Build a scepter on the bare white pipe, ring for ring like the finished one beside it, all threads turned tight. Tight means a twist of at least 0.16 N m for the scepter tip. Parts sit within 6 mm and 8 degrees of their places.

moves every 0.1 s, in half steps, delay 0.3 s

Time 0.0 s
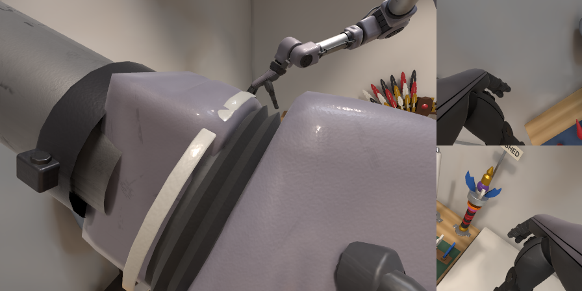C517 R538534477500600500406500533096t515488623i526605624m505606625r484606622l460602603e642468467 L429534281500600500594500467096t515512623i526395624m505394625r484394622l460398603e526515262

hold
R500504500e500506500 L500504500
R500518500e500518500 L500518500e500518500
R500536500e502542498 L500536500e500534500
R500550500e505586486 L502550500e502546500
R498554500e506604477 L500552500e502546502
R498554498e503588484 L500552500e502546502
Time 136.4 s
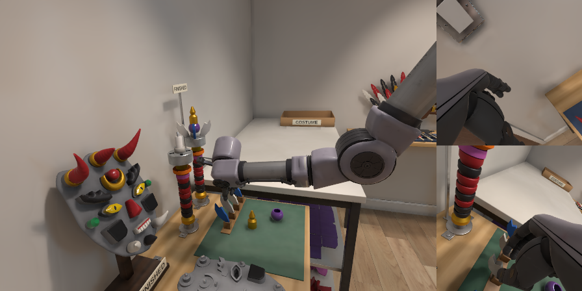C517 R501601427487599504534500594020t515529625i522565625m505564625r489540566l473538559e568543360 L421554236500600500594500467096t515512623i526395624m505394625r484394622l460398603e519534216

R500514500t500505500i500496500m500495500
Rt500505500i500496500m500495500
Rt500500499i500496501m500500499
Rt500500499i500496500m500500499
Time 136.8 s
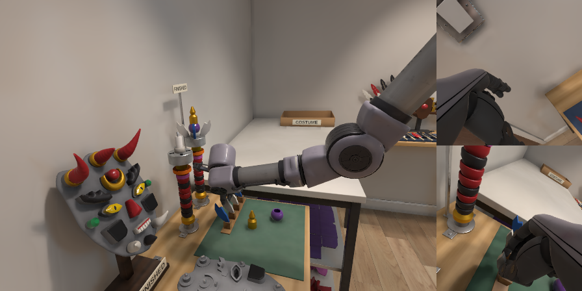C517 R499606428487599505536500593008t515536625i522559625m505558625r489540566l473538559e565541361 L421553236500600500594500467096t515512623i526395624m505394625r484394622l460398603e519534216

Rt500503499i500498500m500499499
Rt501510498i500497499m500495499r500500499
Rt501517495i500495497m500493497r500500497l500500497
Rt502520493i499492496m500491496
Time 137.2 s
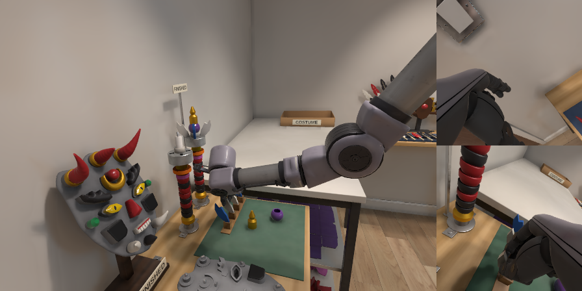C517 R499606428487599505536500593006t515535624i521556626m505557625r489540566l473538559e565541361 L421554236500600500594500467096t515512623i526395624m505394625r484394622l460398603e519534216

Ri499491496m500491496r500500497
Rt502517494r500500497l500500498
R498494500m500491496l500500498
R498484500r500500497l500500498
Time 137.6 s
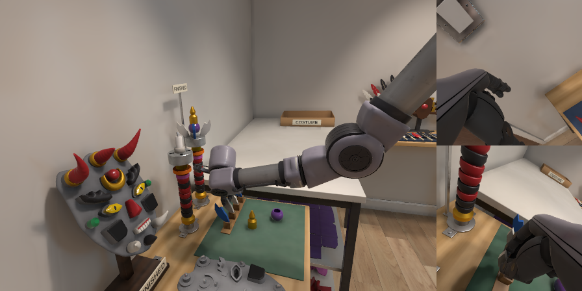C517 R499606428487599505536500593003t515538624i521556625m505556625r489540563l473538557e565541361 L421554236500600500594500467096t515512623i526395624m505394625r484394622l460398603e519534216

R498472500
R498462500500498500500r500501497l500501498
R498450500500490502500
R498438498500480502500
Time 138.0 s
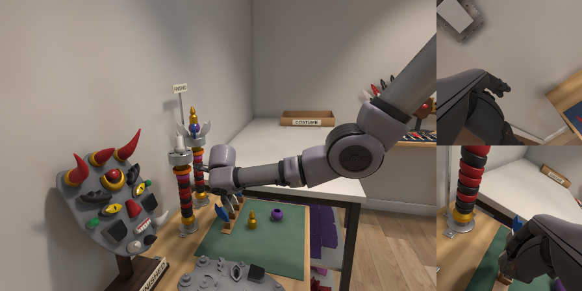C517 R499604428487599505536500593003t515538625i521556625m505556625r489540560l473538554e565541361 L421554236500600500594500467096t515512623i526395624m505394625r484394622l460398603e519534216

R496418494500466500500r500501498l500501498
R489404487500454500500
R482400481500446500500
R478410476500442502500
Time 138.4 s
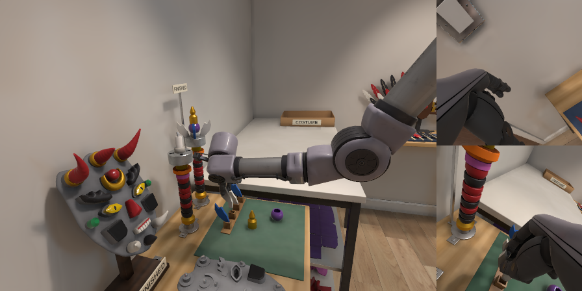C517 R498593428486599503527500596003t515538625i521556625m505556625r488541557l473539553e570544360 L421554236500600500594500467096t515512623i526395624m505394625r484394622l460398603e519534216

R476418472500438502500
R474426470500438502500
R472434470500440500500
R469436468498440500500
